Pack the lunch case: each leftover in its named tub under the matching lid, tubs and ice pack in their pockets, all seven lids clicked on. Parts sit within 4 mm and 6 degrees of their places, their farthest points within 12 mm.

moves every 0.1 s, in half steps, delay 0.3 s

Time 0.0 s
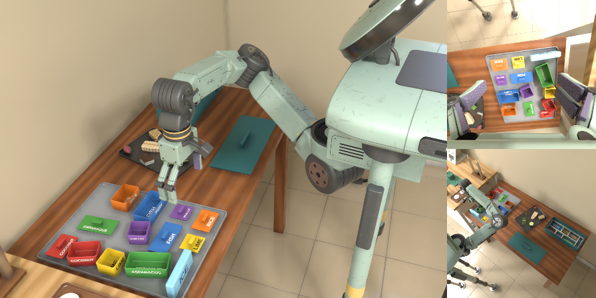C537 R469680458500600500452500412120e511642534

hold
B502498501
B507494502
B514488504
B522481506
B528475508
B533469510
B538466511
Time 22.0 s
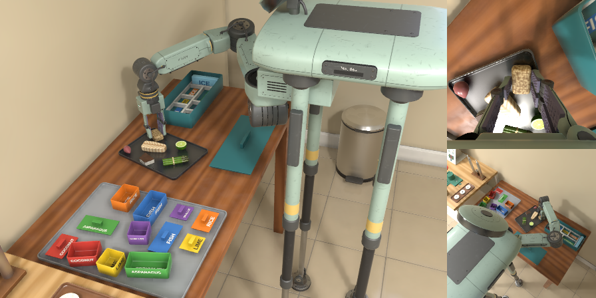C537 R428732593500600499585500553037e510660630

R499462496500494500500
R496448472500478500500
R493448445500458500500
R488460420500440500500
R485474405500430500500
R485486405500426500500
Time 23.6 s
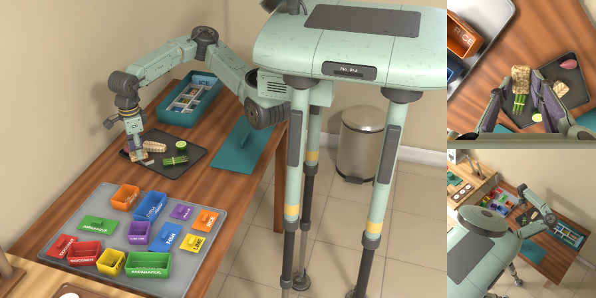C537 R420719542500600500449500586037e474661614

R485500400499434498500
R488498420498454501500
R493498445498472501500
R496500472498488501500
R498500491500496500500
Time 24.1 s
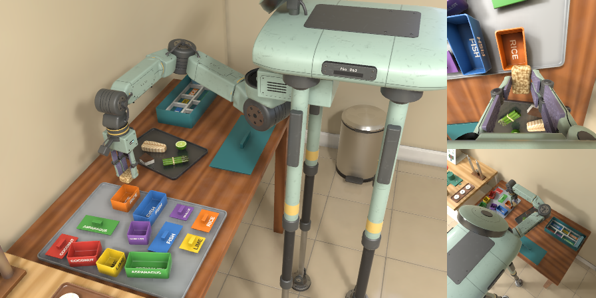C537 R417719517501600500409500541037e456664598

hold
hold
hold
hold
hold
hold
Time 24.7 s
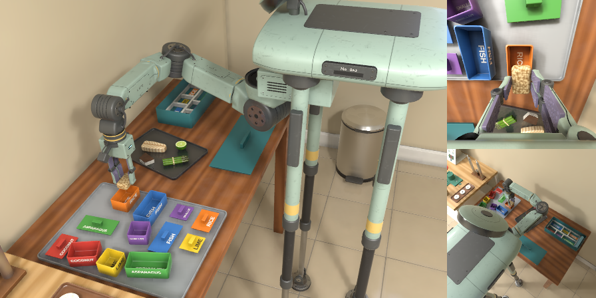C537 R416719513500600500407500536037e454664595

R496502482
R493506468
R494518469
R496528478
R499528488498502501500
R501524494
R500514500
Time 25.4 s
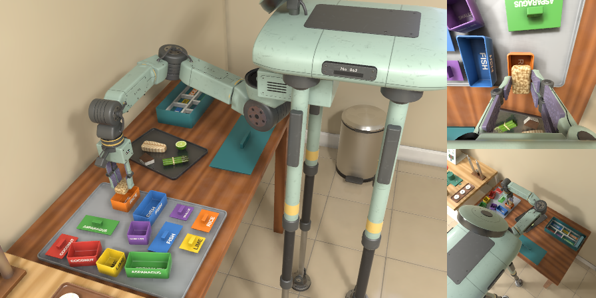C537 R415722508500600500407500536037e451665590

R500504500500500500509
hold
hold
hold
hold
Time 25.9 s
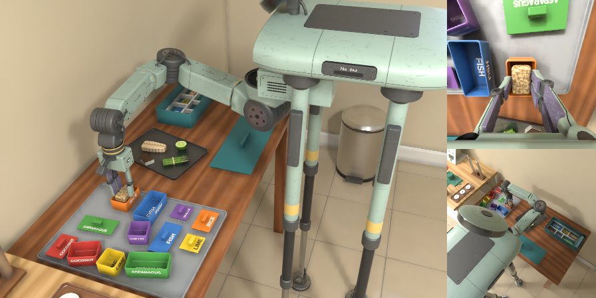C537 R415726507500600500407500537039e450667590

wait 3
R504486499500500500482
R513474495
R539474485
R567484475
R585492466
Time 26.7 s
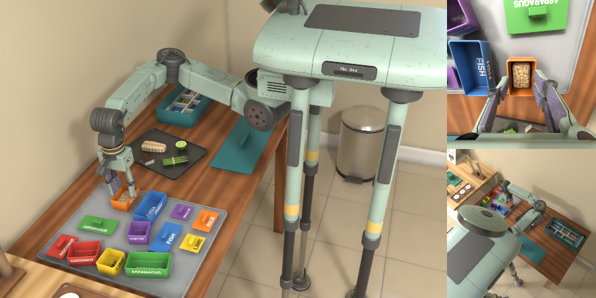C537 R416724507500600500407500537044e450665590

R593496463
R596500463
R596500463
R597500462e485492468
R594500462
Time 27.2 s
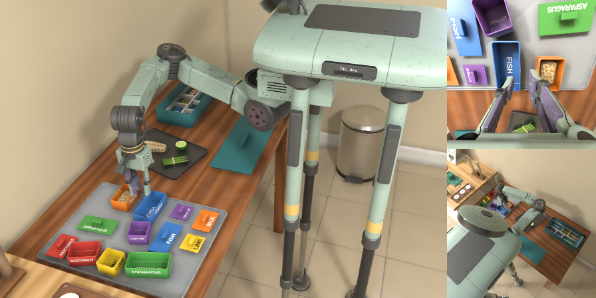C537 R435721499499600500407499537028e450661588

R598502459
R596502460
R596508463
R585516466499498498500
R560524476
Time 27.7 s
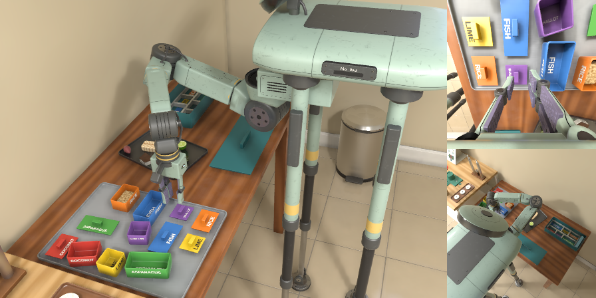C537 R461721489499600500407499537028e446657577

R533526487
R512518496
hold
hold
hold
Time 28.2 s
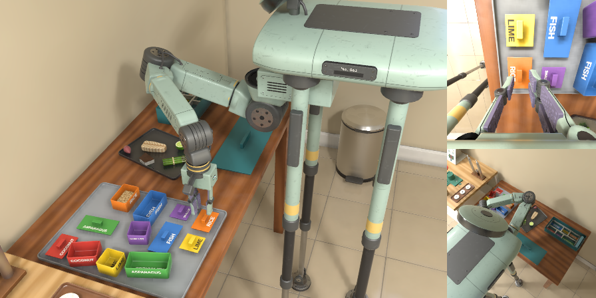C537 R477726483500600500407500536028e443655566

hold
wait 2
R500518500
R500534500
R501536502
R501526502
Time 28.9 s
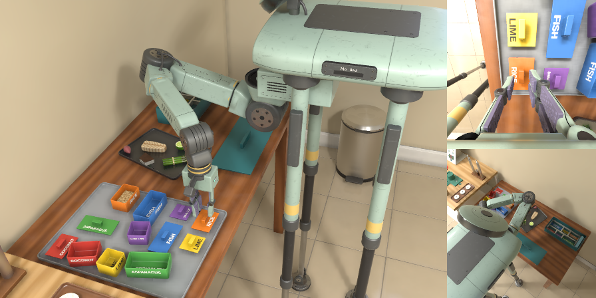C537 R477726483500600500407500536028e443656566

R501514502
hold
hold
R500500500500502500472
hold
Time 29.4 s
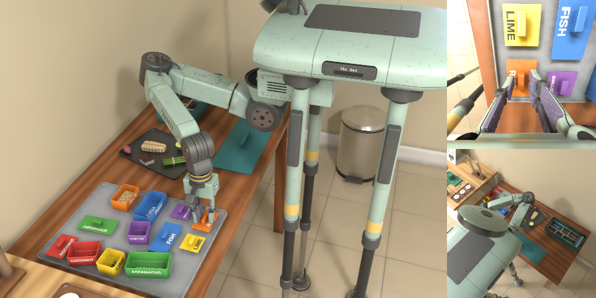C537 R477733483500600500407500536028e442659565

hold
hold
hold
hold
hold
